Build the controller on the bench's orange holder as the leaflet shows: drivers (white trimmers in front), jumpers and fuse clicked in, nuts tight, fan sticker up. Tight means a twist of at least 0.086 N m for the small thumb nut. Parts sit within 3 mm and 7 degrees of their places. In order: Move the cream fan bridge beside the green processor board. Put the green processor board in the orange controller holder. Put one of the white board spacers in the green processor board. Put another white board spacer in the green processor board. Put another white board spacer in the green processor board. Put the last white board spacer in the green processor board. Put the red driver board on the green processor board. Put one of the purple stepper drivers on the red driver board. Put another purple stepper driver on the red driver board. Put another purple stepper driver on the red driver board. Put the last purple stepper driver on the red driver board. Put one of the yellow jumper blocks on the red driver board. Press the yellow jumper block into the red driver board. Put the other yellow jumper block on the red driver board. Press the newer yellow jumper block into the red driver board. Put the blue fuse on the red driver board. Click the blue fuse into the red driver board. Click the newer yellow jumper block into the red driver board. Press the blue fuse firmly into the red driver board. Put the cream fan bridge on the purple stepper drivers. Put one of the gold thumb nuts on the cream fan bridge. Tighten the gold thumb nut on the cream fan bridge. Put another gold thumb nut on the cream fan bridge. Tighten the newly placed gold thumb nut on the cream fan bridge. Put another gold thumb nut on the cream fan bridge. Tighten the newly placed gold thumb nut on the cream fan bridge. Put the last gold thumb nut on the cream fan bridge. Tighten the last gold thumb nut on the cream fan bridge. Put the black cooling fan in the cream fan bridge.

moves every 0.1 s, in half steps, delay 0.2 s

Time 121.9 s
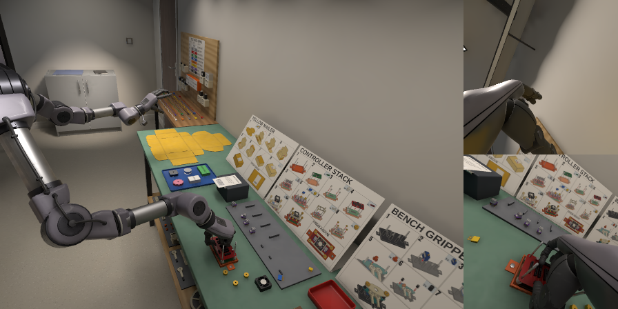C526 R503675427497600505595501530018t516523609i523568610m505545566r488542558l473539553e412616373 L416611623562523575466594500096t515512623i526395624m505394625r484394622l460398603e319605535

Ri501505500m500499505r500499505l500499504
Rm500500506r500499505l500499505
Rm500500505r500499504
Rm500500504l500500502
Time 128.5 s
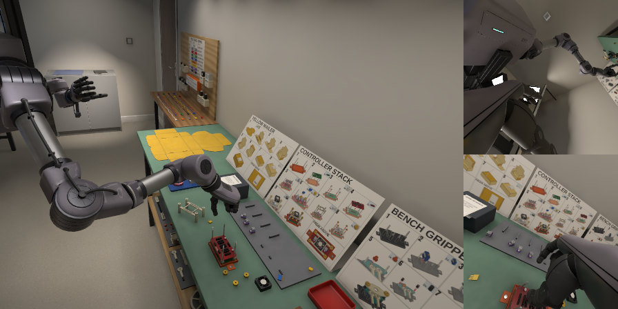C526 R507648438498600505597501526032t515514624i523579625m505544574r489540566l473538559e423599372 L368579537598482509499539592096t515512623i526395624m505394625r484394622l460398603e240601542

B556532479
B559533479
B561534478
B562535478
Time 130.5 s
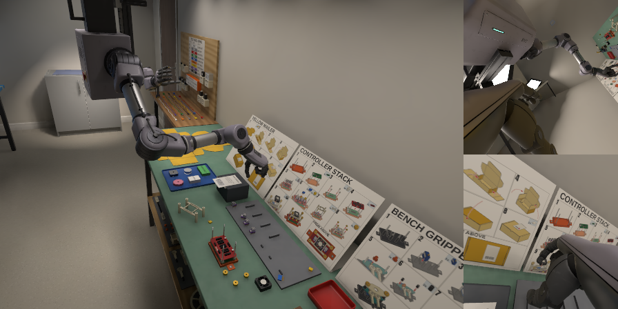C526 R538648500499600505600501501032t515514624i523579625m505544574r489540566l473538559e440599458 L428579630597482484522539589096t515512623i526395624m505394625r484394622l460398603e307601670

B518504469
B525505457
B530506447
L502500500 B535507439
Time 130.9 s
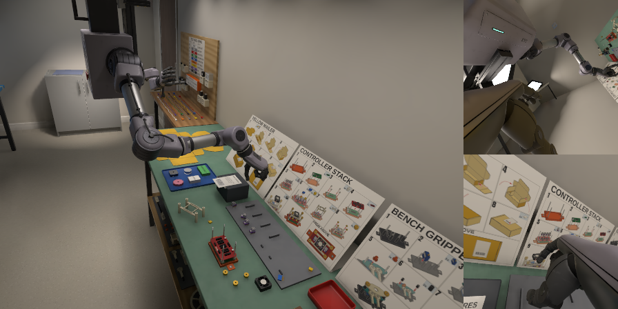C526 R537648492499600505600501494032t515514624i523579625m505544574r489540566l473538559e438599457 L436579629596482478528539588096t515512623i526395624m505394625r484394622l460398603e316600675

B539507431
B542507426
B543507424
B544507422
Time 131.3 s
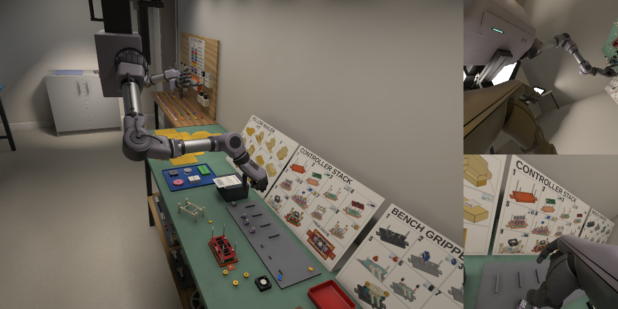C526 R534648471500600506597501475032t515514624i523579625m505544574r489540566l473538559e430599455 L461579624590482460544539581096t515512623i526395624m505394625r484394622l460398603e349601692

B543507423
B541507426
B537506434
B534506440
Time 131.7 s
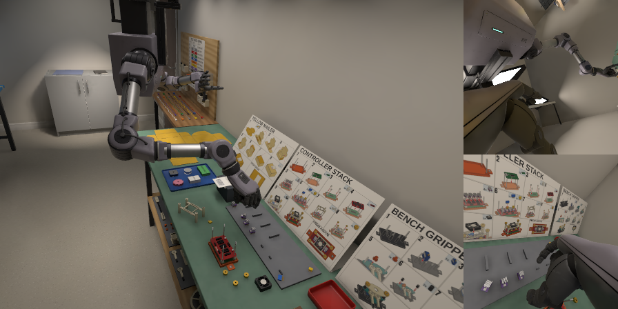C526 R524648446502600505589501454032t515514624i523579625m505544574r489540566l473538559e419599455 L488579612578482440562539568096t515512623i526395624m505394625r484394622l460398603e395601704

B528505449
B522505460
B516503471
B509502484
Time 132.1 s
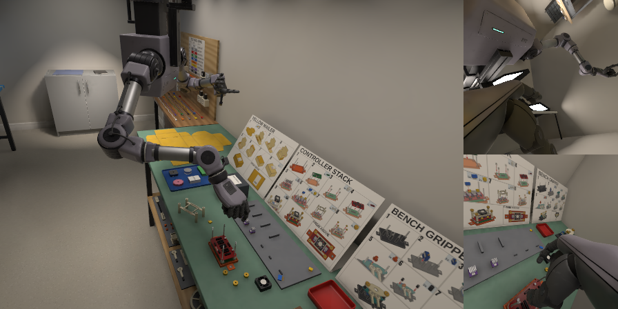C526 R513648429503600505579501439032t515514624i523579625m505544574r489540566l473538559e411599457 L506579600567482428572539557096t515512623i526395624m505394625r484394622l460398603e432601706

hold
hold
hold
hold
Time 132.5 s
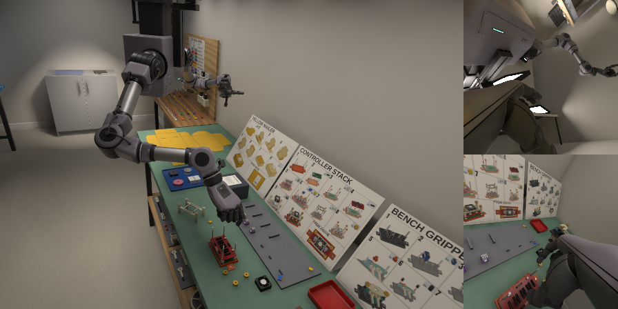C526 R509648426503600505577501436032t515514624i523579625m505544574r489540566l473538559e408599458 L510579596564482425575539554096t515512623i526395624m505394625r484394622l460398603e444601705

hold
hold
R505504505496494500500t500501500i500499500
R514510514490486503500t500504500i500496500
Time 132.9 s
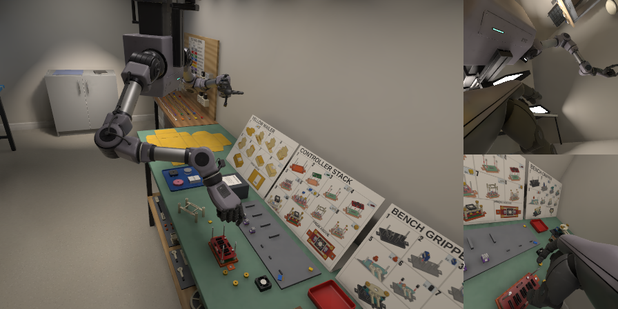C526 R509648426503600505577501436032t515514624i523579625m505544574r489540566l473538559e408599458 L510579596564482425575539554096t515512623i526395624m505394625r484394622l460398603e443601705

R527518527483474506500t500508500i499493500
R537526540477462507500t500510500i499490500
R546534549468450504500t500511500i499489500
R549538554464446502500t500500499i500499500
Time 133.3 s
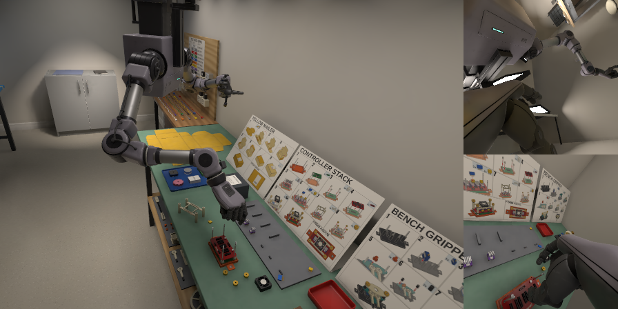C526 R513650430500600495586498448025t515519624i523574625m505544574r489540566l473538559e412606463 L510579596564482425575539554096t515512623i526395624m505394625r484394622l460398603e443601705

R551542558462442499500t500505499i499495499m500500499r500500499l500500499
R549542556463442494500t499500500i500498500m500500501r500500501l500500501
R542542549465448490500t500502500i500496500m500500501l500500501
R535544542471456490500t500502501m500500501r500500501l500500501
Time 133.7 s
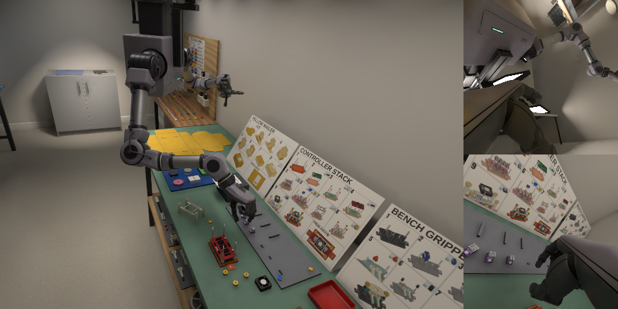C526 R524659441506595470599490488015t515525624i522567625m505544574r489540565l473538559e420620479 L510579596564482425575539554096t515512623i526395624m505394625r484394622l460398603e443601705

R526540529481468492500t500499500i500501500
R516530516489480493500t501505499i500496499m500500499r500500499l500500499
R507516505t500501500i500500501
R500508502t500501500i500499500
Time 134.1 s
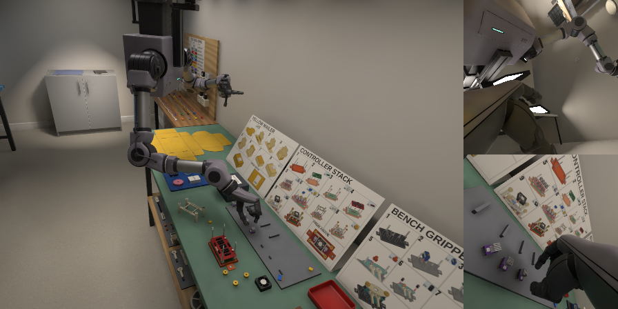C526 R532667448522587457597485520013t515526624i522565625m505544575r489540567l473538560e422626489 L510579596564482425575539554096t515512623i526395624m505394625r484394622l460398603e443601705

R500500500500500500500t500505499i499495499m500500498r500500499l500500499
Rt500501500i500499500m500500501r500500501l500500501
Rt500502500i500497500m500500501r500499500l500500501
Rt500498501i500503501r500500501
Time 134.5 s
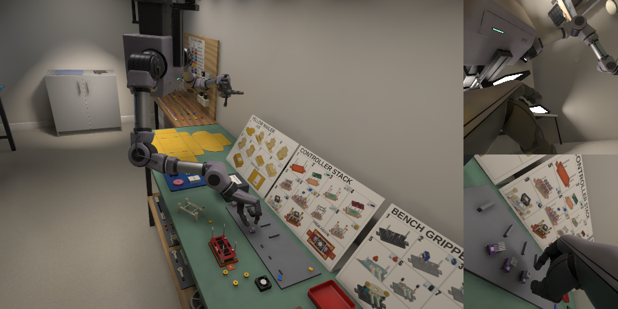C526 R533668449524587456596484522007t515530623i522561625m505544573r489540565l473538559e422627491 L510579596564482425575539554096t515512623i526395624m505394625r484394622l460398603e443601705

R502508500500496500500
R504520501500492500500
R506526501500492500500
R504524501
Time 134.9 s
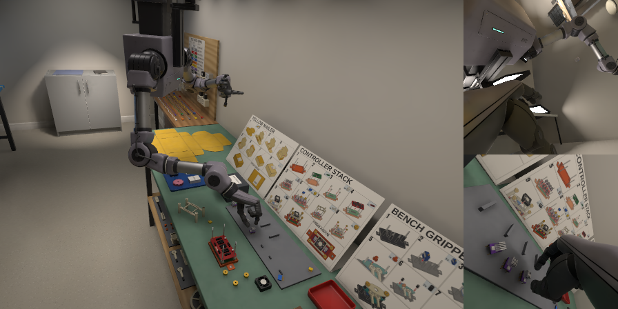C526 R533669448525587457596484524009t515529624i522563626m505544574r489540566l473538560e423626491 L510579596564482425575539554096t515512623i526395624m505394625r484394622l460398603e443601705

R502516500t500504500i500496500
R502510500t500505500i500495500
R502504498t500505500i500494500
Rt500505500i500494500
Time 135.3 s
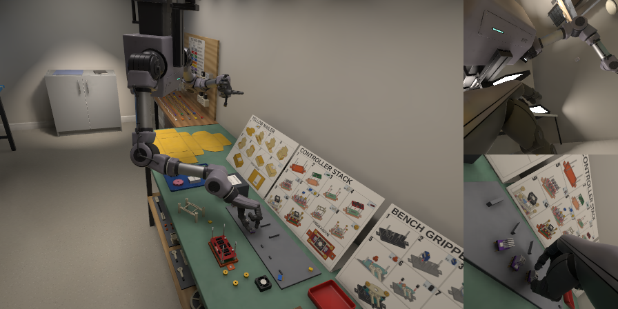C526 R534674449526587457595484526007t515531624i522561626m505544574r489540566l473538560e424627491 L510579596564482425575539554096t515512623i526395624m505394625r484394622l460398603e443601705

Rt500504500i500499500
Rt500503499i499495498l500500499
Rt501510497i499488495m500500498r500500498l500500498
R500494500t502516494i498480492m500500497r500500497l500500497
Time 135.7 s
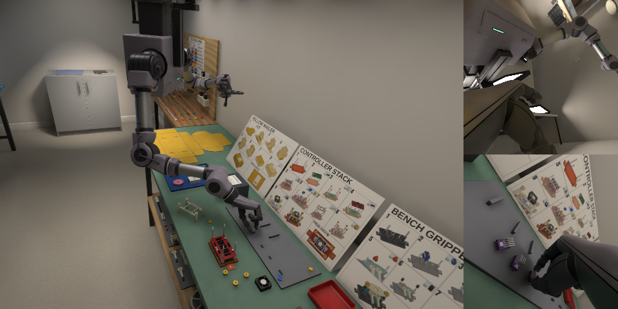C526 R534674448526587457595484526002t515535625i521559627m505544574r489540566l473538560e425627491 L510579596564482425575539554096t515512623i526395624m505394625r484394622l460398603e443601705

R500484500t503520492i498480491m500500497
R495470493t504520492i498480491m500500497r500500497l500500498
R486456482m500500497r500500497l500500498
R471456461500502500500t506520493m500500497l500500498
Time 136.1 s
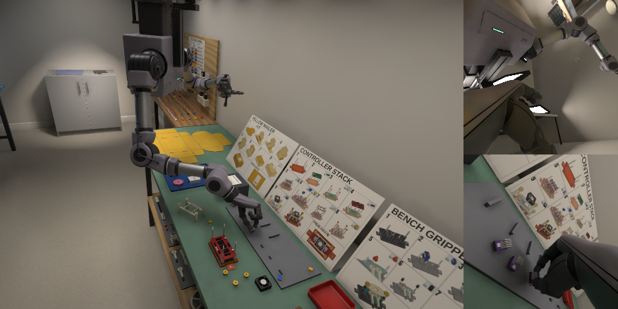C526 R534672448526587457595484526000t513536624i521555625m505544571r489540564l473538557e424626491 L510579596564482425575539554096t515512623i526395624m505394625r484394622l460398603e443601705

R457474443502506498500t506519493m500500497r500500497l500500498
R445488426502506498500
R437496417502506498500m500500497r500501497l500501498
R437498415502506498500
